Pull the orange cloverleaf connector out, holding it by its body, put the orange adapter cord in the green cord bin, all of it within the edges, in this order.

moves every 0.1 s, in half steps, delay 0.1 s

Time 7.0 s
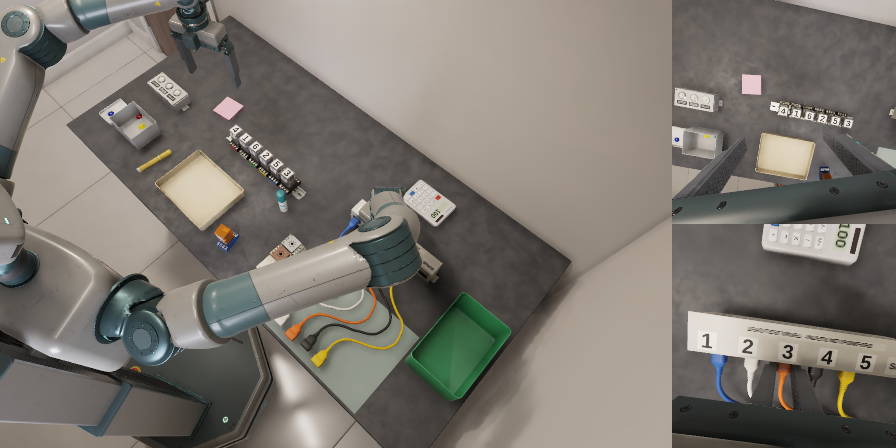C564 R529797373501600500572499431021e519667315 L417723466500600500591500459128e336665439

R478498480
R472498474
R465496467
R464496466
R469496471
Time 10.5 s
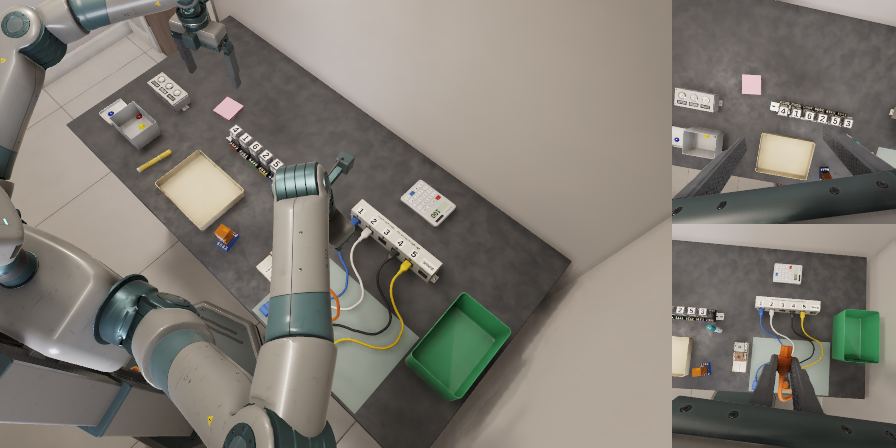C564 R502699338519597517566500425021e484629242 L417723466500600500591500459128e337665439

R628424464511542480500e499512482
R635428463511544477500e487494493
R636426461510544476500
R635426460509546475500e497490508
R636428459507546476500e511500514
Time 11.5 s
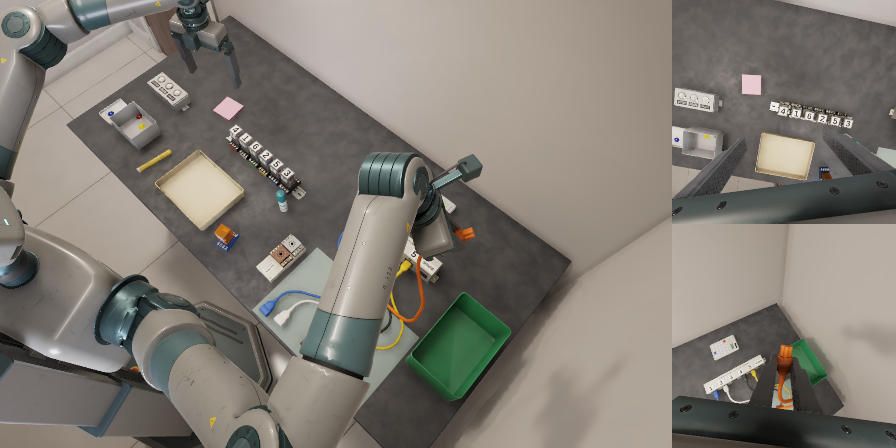C564 R555673323553585507512501401021e484630241 L417723466500600500591501459128e337665439

R635460454497546472500e528488560
R635468454497544472500e542502560
R628476456497542475500e545506563
R619482459496540476500
R605484461496536479500
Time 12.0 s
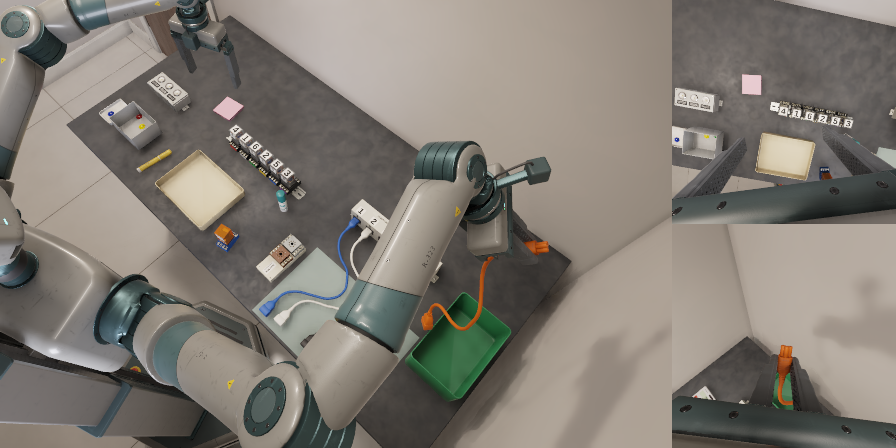C564 R579667316564576490485500401021e489628251 L417723466500600500591500459128e337665439

R591488467495532480500
R577490472494528483500
R565492475494522486500
R552494479494518489500
R541494482496514490500
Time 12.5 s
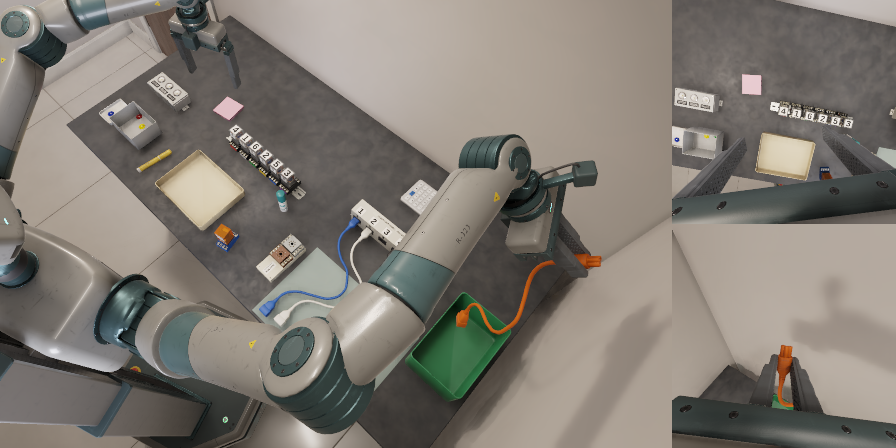C564 R598665309569567472463500407021e494628263 L417723466500600500591500459128e336665439

R527496487499510493500
R516494493499506496500
R507496496500504497500
hold
hold
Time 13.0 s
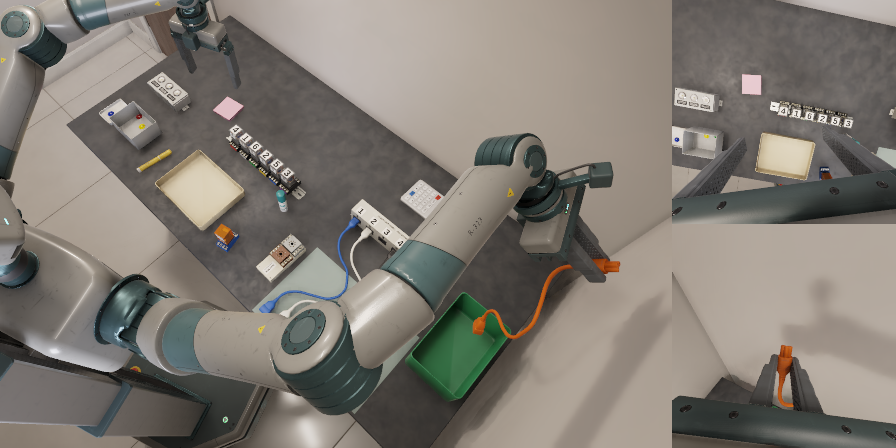C564 R604665307569564467457500410021e497629268 L417723466500600500591500459128e336665439

hold
R496496499
hold
hold
hold
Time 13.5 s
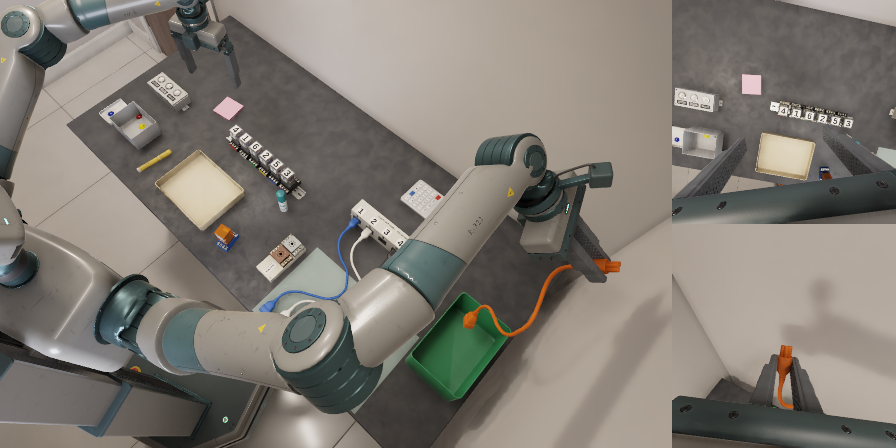C564 R604665307569564467457500410021e497629268 L417723466500600500591500459128e336665439

R494496497
hold
R494496497
hold
hold
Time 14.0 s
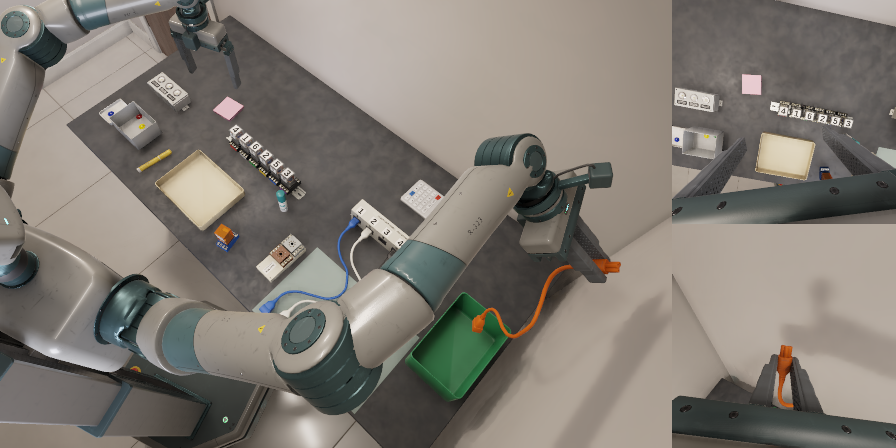C564 R604665307569564467457500410021e497629268 L417723466500600500591500459128e336665439

hold
hold
hold
hold
hold
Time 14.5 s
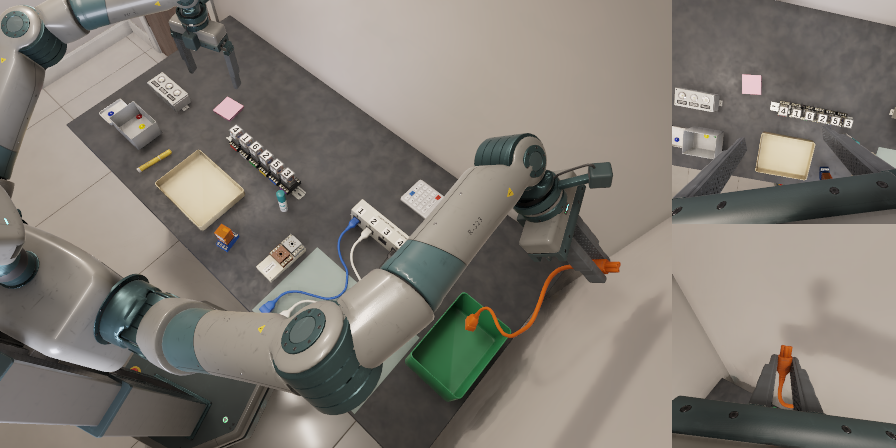C564 R604665307569564467457500410021e497629268 L417723466500600500591500459128e336665439

hold
hold
hold
hold
R496508499
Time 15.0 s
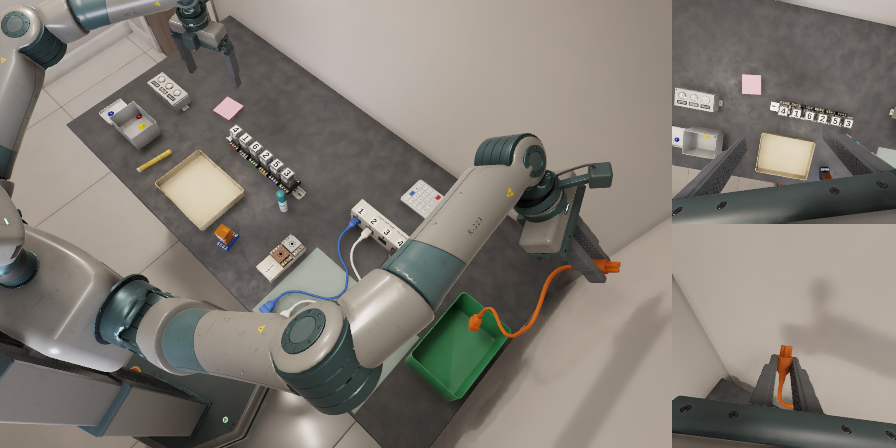C564 R604665307569564467457500410021e497629268 L417723466500600500591500459128e336665439

R494524500
R494554500
R494582500500502500500e518522496
R493612499e524530496
R492632500500504500500
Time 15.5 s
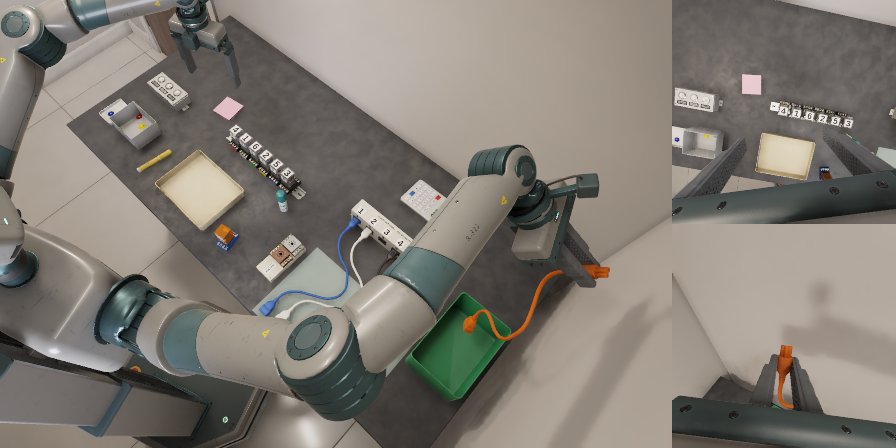C564 R603673307569564467457500410021e498631266 L417723466500600500591500459128e336665439

R492644500
R492650500501504501500
R492650500
R492652500e542556512
R490650501500502500500
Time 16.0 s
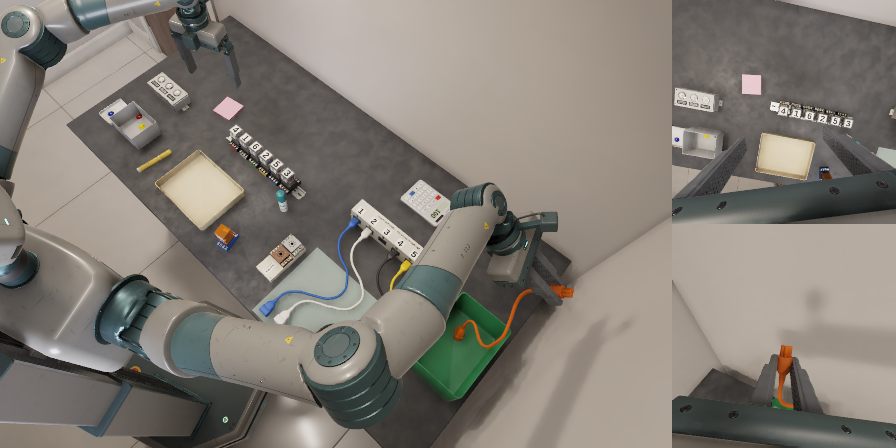C564 R603702307568564465454500411021e504639265 L417723466500600500591500459128e336665439

R490650501501504501500
R487652501504502504500
R486654500506502509500e544576507
R480654497511500514500e538578496
R475654494517500520500e533580485
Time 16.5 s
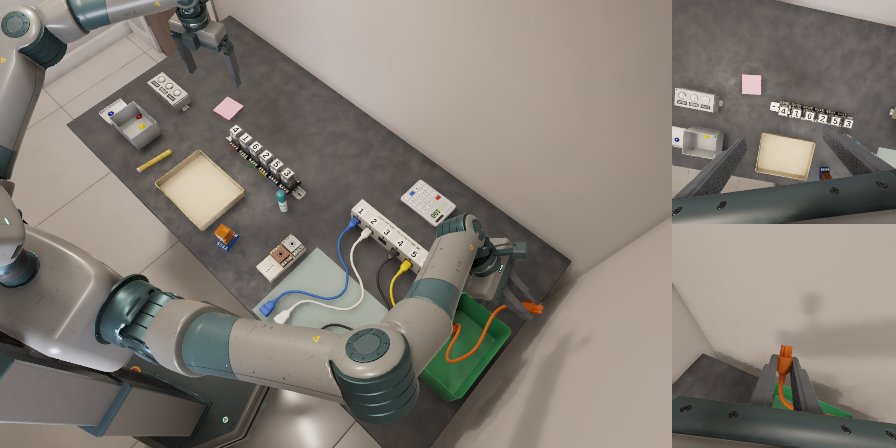C564 R601733308566566465453500412021e512652266 L417723466500600500591500459128e336665439

R469654491522500526500e529590469
R465654493525500528500e524592465
R466650494528500531500e520592463
R468646495529500533500e517588469
R472634500531500534500
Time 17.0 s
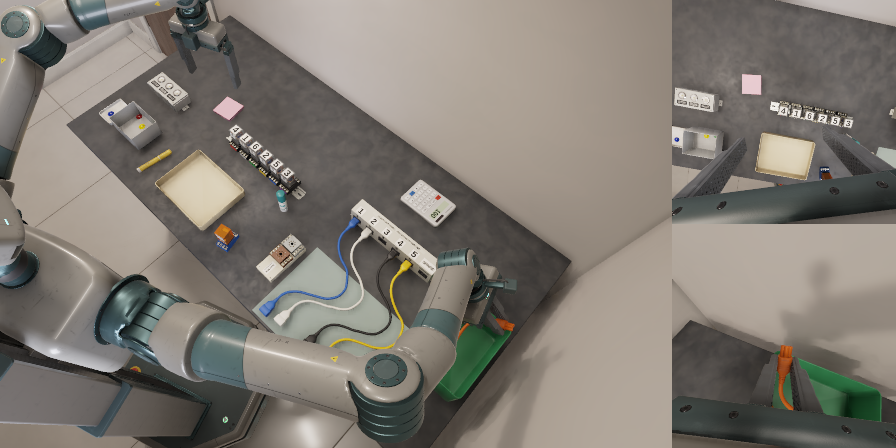C564 R596764306553582476452505412021e517667261 L417723466500600500591500459128e336665439

R475622503532498536500
R477610503532498538500
R480602503532498538500
R483590503531498537500
R484578504527498533500
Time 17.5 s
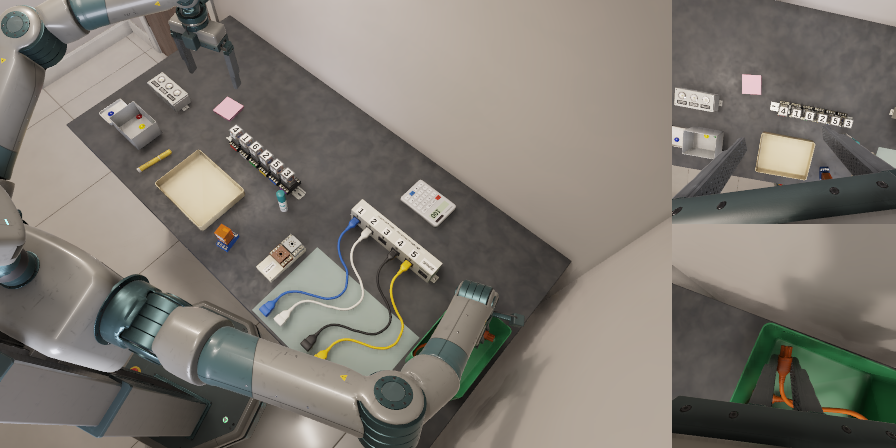C564 R592788307529595495451510413021e519683255 L417723466500600500591500459128e336665439

R487558504521500524500
R489540503515500519500
hold
hold
hold
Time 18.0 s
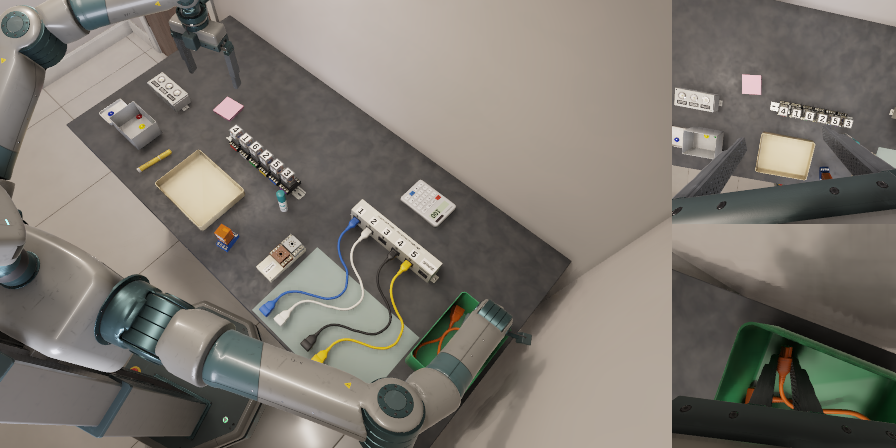C564 R590798307514599507450513415021e520695254 L417723466500600500591500459128e336665439

hold
hold
hold
hold
R497498497
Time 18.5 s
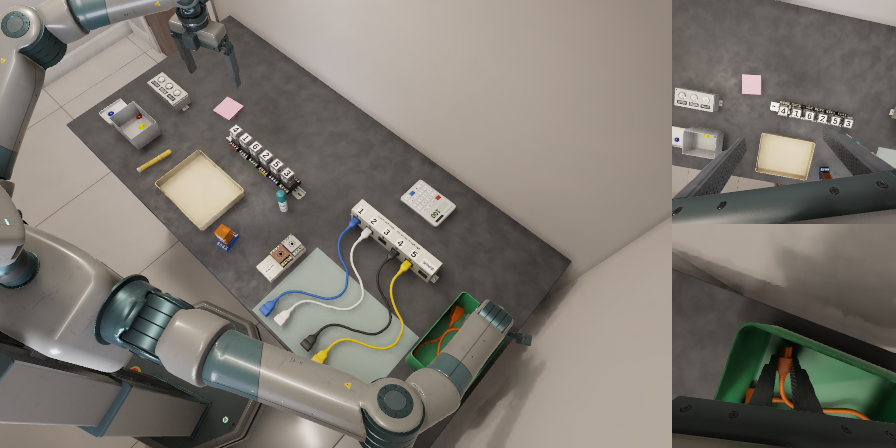C564 R590798307514599507450513415021e520696254 L417723466500600500591500459128e336665439

hold
hold
hold
hold
hold
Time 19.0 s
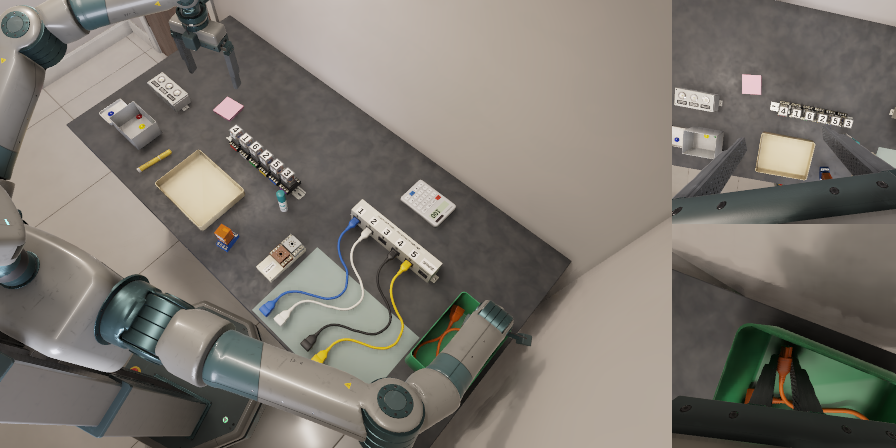C564 R590798307514599507450513415021e520696254 L417723466500600500591500459128e336665439

hold
R497496500501502499515
hold
hold
R497496497
R497494497
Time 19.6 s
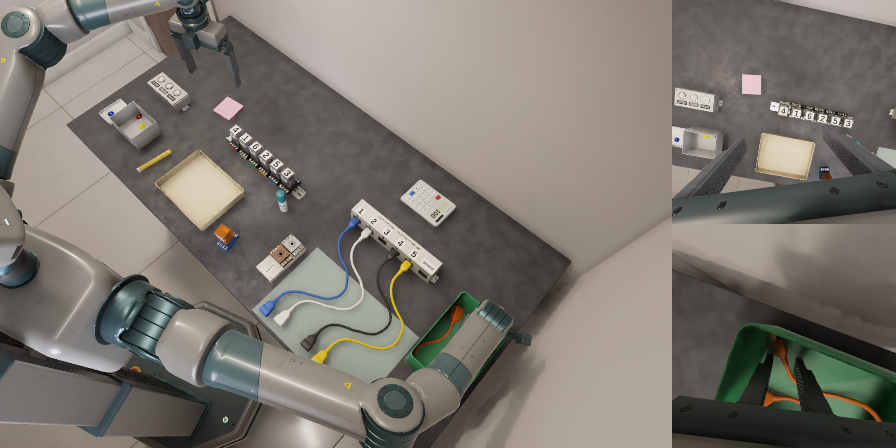C564 R590798307514599507449513415036e520696254 L417723466500600500591500459128e336665439

R496482499500498500500
R493462499500494500500
R487426501499490501500
R482392501500486503504
R477366503499484504500
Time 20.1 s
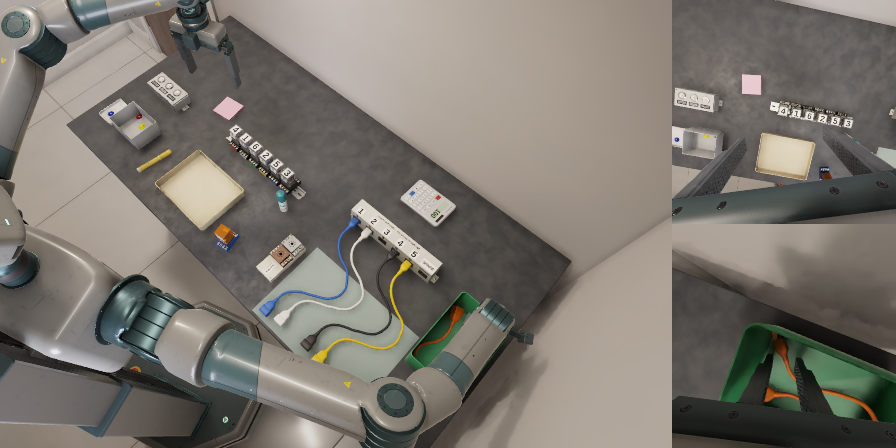C564 R590794307514599507451513414036e519691254 L417723466500600500591501459128e336665439

R475352503499484504520
R475348505497484506500e480416497
R475350505497484506510
R476372504496486507500
R480400503497490506500
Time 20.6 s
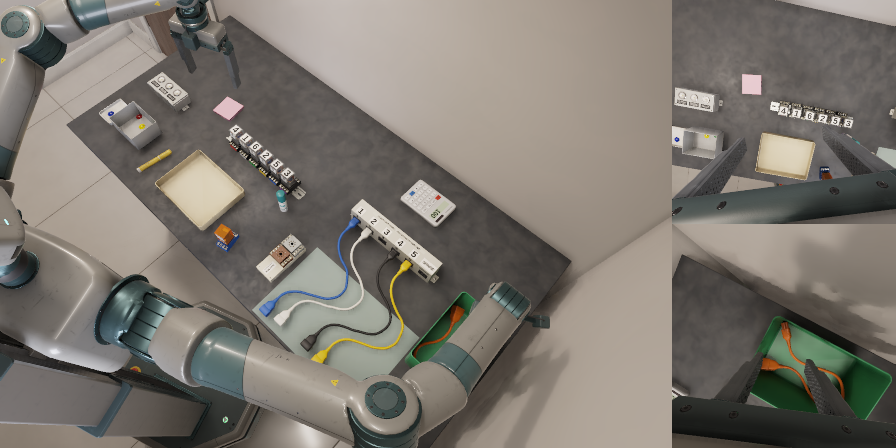C564 R586767308511599507460511409070e515672253 L417723466500600500591500459128e336665439

R484438501
R492466500
hold
hold
hold
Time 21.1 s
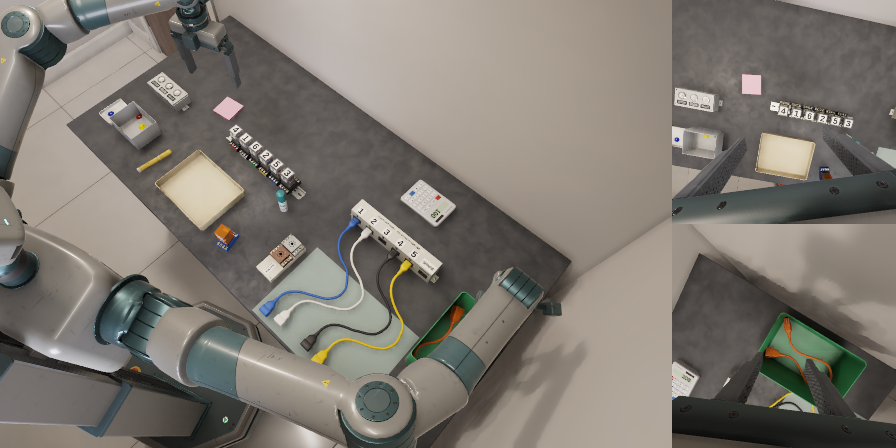C564 R584754309508599506464509407070e514667252 L417723466500600500591500459128e336665439

hold
hold
hold
hold
hold
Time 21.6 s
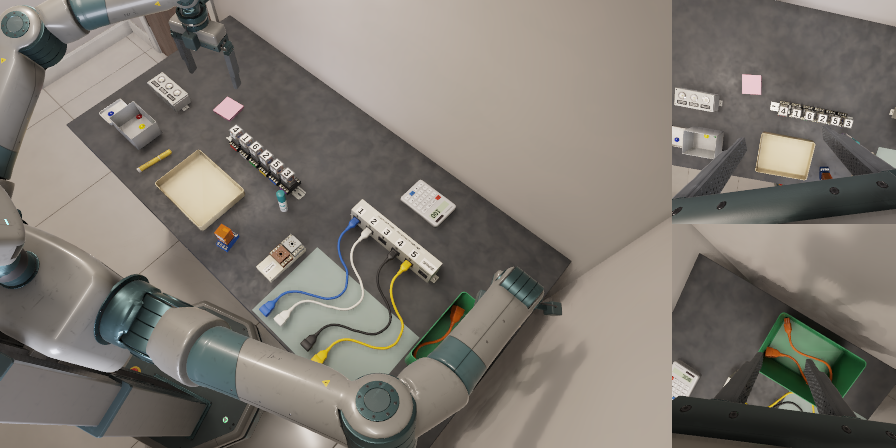C564 R584754309508599506464509407070e514667252 L417723466500600500591500459128e336665439

hold
hold
hold
hold
hold
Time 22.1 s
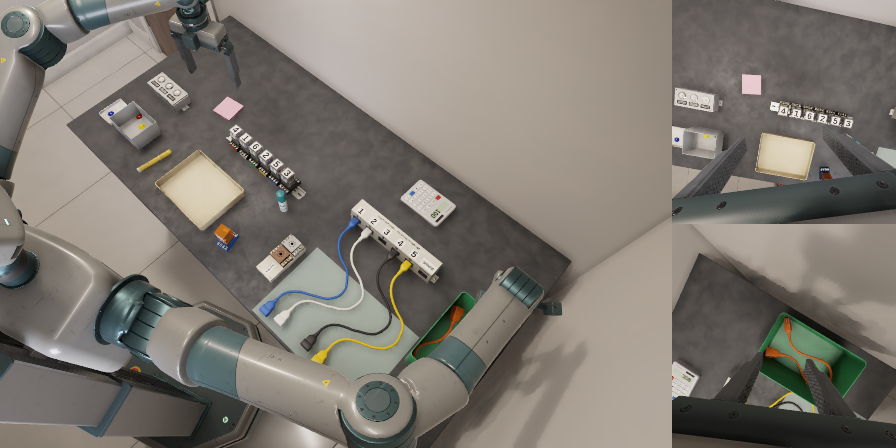C564 R584754309508599506464509407070e514667252 L417723466500600500591500459128e336665439

done
